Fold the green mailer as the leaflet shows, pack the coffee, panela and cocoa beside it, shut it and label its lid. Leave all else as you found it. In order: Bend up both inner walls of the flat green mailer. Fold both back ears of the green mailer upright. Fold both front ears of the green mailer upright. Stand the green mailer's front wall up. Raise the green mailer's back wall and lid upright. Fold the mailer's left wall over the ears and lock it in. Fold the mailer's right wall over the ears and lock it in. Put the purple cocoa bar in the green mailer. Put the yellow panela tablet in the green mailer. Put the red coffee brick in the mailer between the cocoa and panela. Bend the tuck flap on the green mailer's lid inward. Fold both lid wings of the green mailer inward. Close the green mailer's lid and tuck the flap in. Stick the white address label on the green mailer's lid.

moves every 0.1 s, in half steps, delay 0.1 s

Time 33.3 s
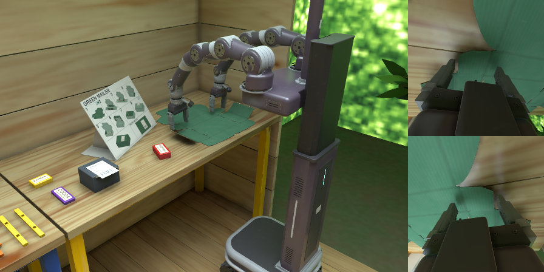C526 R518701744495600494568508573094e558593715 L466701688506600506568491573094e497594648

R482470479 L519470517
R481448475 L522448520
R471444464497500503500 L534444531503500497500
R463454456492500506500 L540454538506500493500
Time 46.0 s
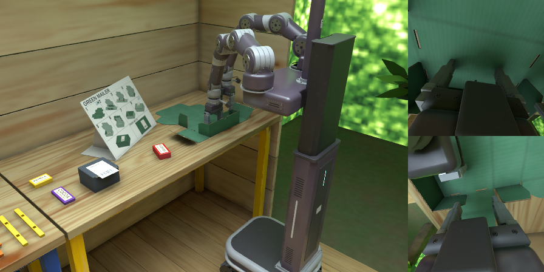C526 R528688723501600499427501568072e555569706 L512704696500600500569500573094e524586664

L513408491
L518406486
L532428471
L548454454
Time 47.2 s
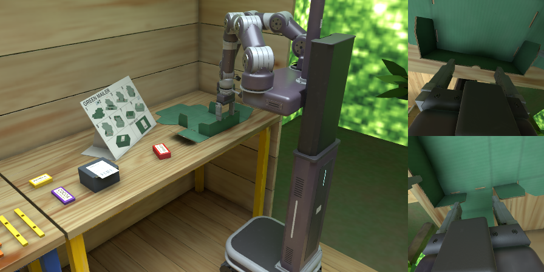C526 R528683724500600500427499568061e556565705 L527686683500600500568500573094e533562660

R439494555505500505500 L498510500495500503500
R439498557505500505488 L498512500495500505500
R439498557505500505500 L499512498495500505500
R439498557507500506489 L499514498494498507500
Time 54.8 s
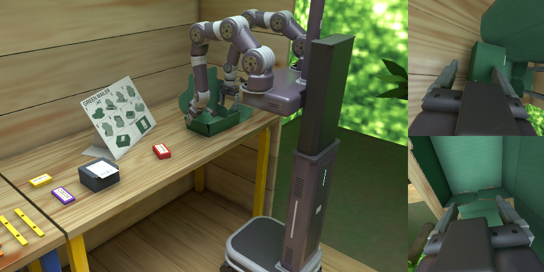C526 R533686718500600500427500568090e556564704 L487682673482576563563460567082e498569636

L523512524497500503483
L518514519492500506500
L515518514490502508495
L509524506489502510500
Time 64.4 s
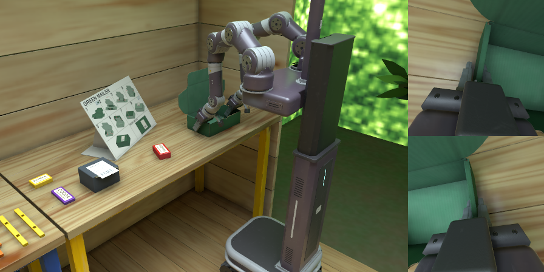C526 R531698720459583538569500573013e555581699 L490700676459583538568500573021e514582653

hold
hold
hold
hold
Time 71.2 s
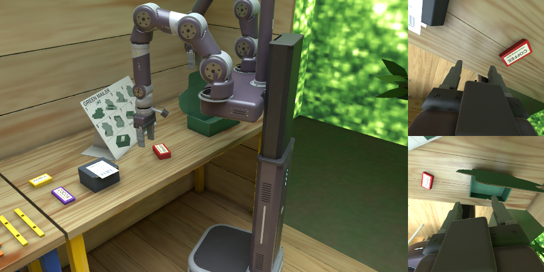C526 R480619684500600500539500592070e522511662 L436672578500600500539500592062e446545576

B544557561
B542555560
B542554559
B541552557
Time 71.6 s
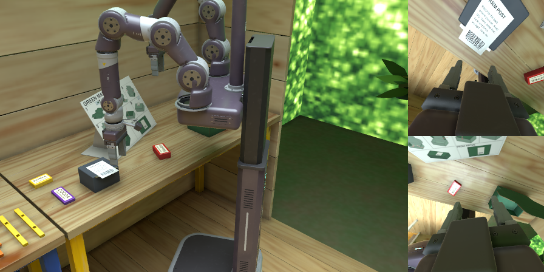C526 R439619656500600500521500598070e485511641 L414672543500600500522500598062e425545543

B538549553
B535546549
B533542545
B530537541
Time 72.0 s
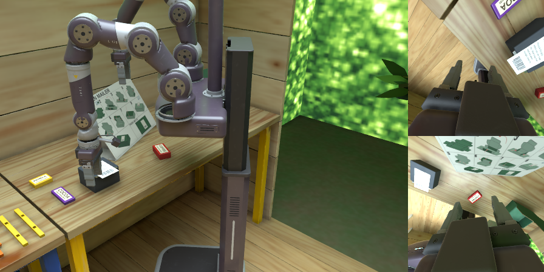C526 R408619625500600500505500600070e455511618 L402672510500600500506500600062e412545511

B526532535
B522527530
B517521523
B512515517
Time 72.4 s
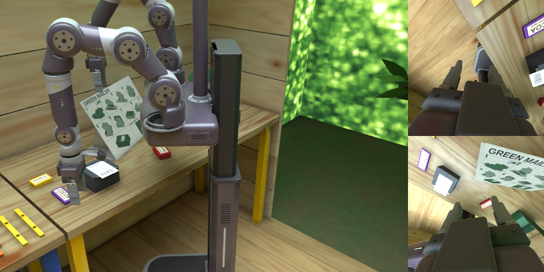C526 R390619601500600500494500600070e438511600 L397672486500600500494500600062e407545489

B508509510
hold
hold
hold
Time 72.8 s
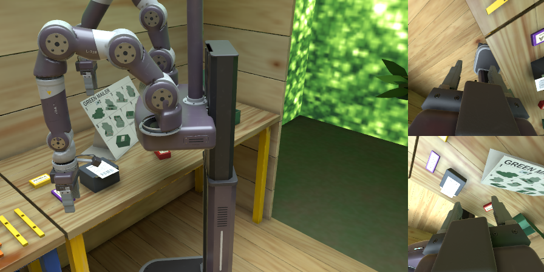C526 R385619593500600500490500600070e433511594 L395672479500600500491500600062e406545482

hold
hold
L497500503500502500500
L481506535500516500500
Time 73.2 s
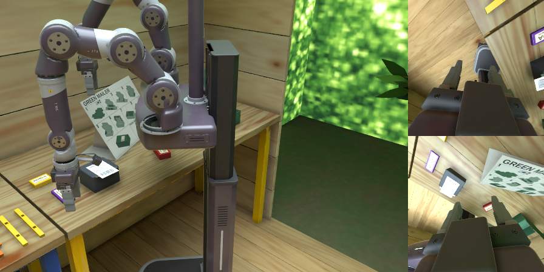C526 R385619594500600500491500600070e432511594 L396672479500600500491500600062e406545482

L463510567500530500500
L453512583500536500500
L452514587502538500500
L455514584502538500500
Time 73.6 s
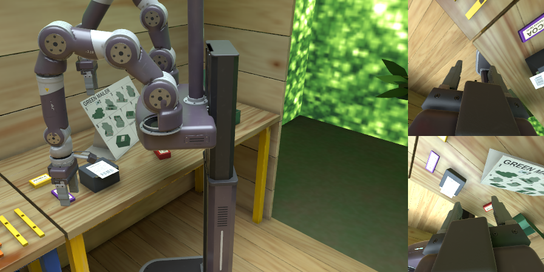C526 R385619594500600500491500600070e432511594 L387674493501600499513500599062e400549496

L453514583501538502500
L453514583500538502500
L453512583500538500500
L451512583502538500500
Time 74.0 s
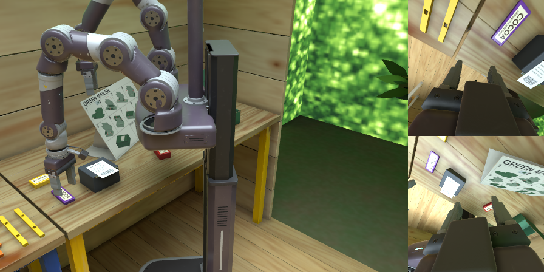C526 R385619594500600500491500600070e432511594 L378677509500600499537501593062e397553507

L453514583502538500500
L453514583502538500500
L455512578502536500500
L472506549502522500500
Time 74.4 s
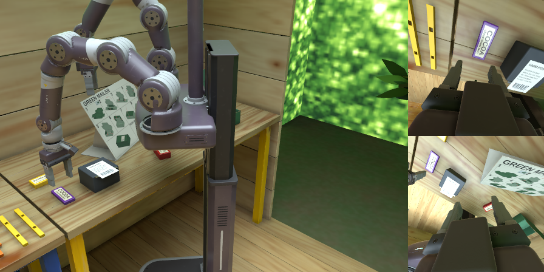C526 R385619594500600500491500600070e432511594 L367681526501600499561500579062e395560519

L491500519
hold
hold
hold
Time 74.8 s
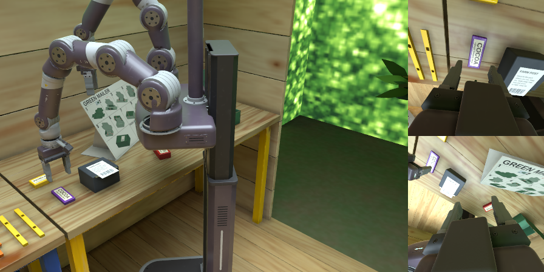C526 R385619594500600500491500600070e432511594 L364682533501600500569500573062e395563523

hold
L500500498
hold
L503498497
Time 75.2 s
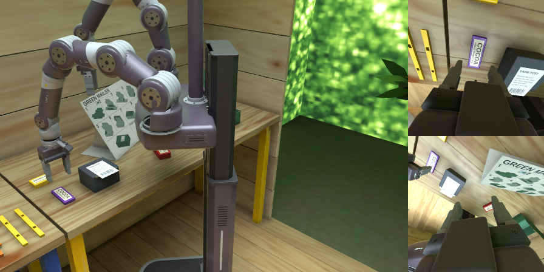C526 R385619594500600500491500600070e432511594 L363682533501600500569500573062e395563522

hold
L502498499
hold
L502512500
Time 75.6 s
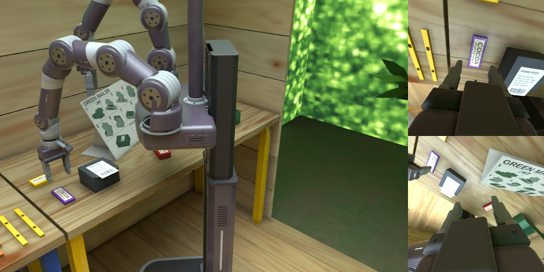C526 R385619594500600500491500600070e432511594 L364682533500600500569500573062e395563522

L502536500
L502552500500502500500
L502558500
L502558500
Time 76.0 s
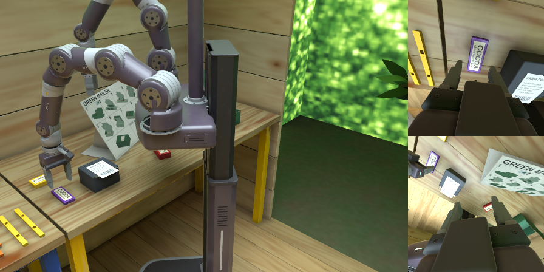C526 R385619594500600500491500600070e432511594 L364690533501600500569499572062e393569523

L502558500501500502500
L502550499
L502536499
L502522499
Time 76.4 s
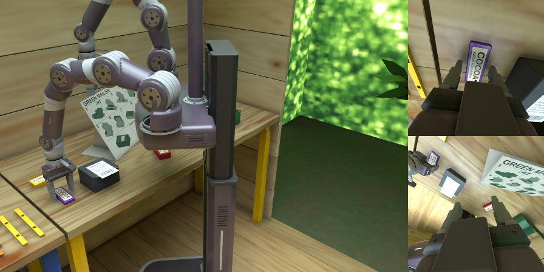C526 R385619594500600500491500600070e433511594 L364703533500600500569500572062e392582523

hold
hold
hold
L502498499500500500495
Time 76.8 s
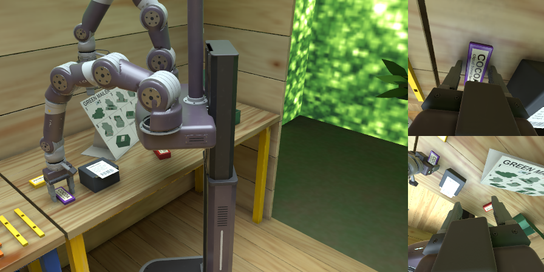C526 R385619594500600500491500600070e432511594 L364704533500600500569500572062e392583523

hold
L502498500500500500495
hold
L502498499500500500495
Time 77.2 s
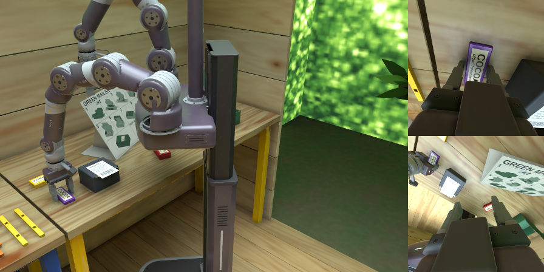C526 R385619594500600500491500600070e432511594 L364704533500600500569500572054e392583524

hold
L500498498500500500495
hold
L502498500500500502495
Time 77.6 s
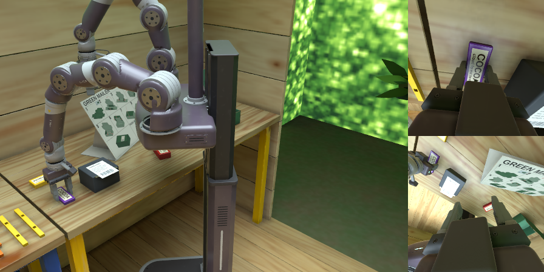C526 R385619594500600500491500600070e432511594 L364704533500600500569500572045e392583523

hold
L502484499
L500458498
L500438498
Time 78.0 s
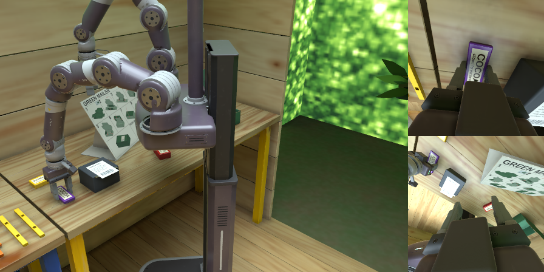C526 R385619594500600500491500600070e432511594 L364702533500600500569500572045e392582524

L502428499
L504422499500500498500
L502414499
L502428499
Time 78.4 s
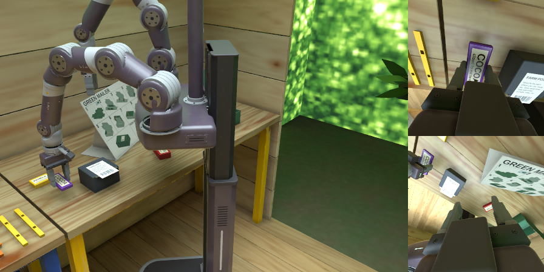C526 R385619594500600500491500600070e432511594 L364684533500600500569500572044e395564522

L502462500
hold
hold
L500498498
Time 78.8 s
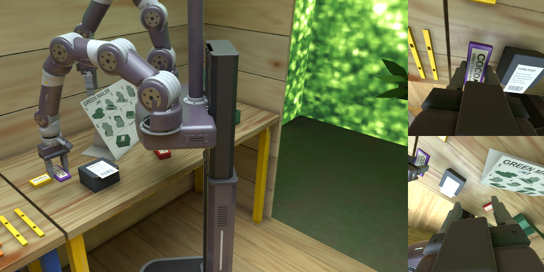C526 R385619594500600500491500600070e432511594 L364679533500600500569500572044e396561522

R488514489500494502500
R465542473499484504500
R446562460497478505500
R438570457496476507500
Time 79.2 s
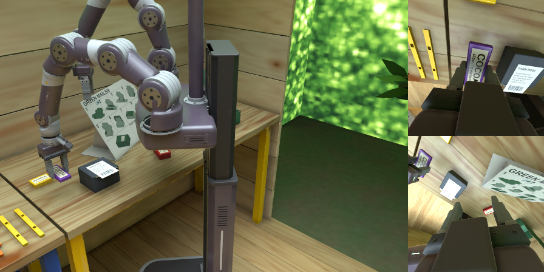C526 R378627589499600499481501598070e422515592 L364679533500600500569500572044e396560522

R438570457496474509500
R440568457496474509500
R440566457496474509500
R440568457496474507500
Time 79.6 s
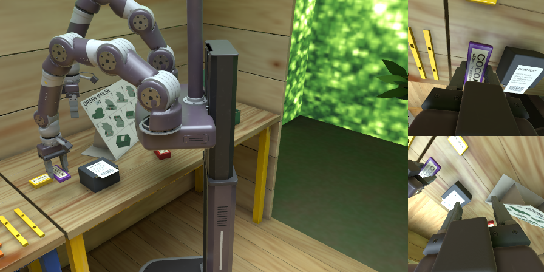C526 R364643580494600496462502593070e406527587 L364679533500600500569500572044e396560522

R440570457496474507500
R438570457496474509500
R438568457496474509500
R439568455496474509500
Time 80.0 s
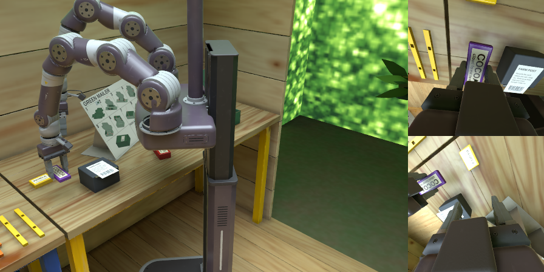C526 R353656571492599492447502585070e396538584 L364679533500600500569500572044e396560522

R439568455496474509500
R438568457496476509500
R438568457496476509500
R439570455496474509500
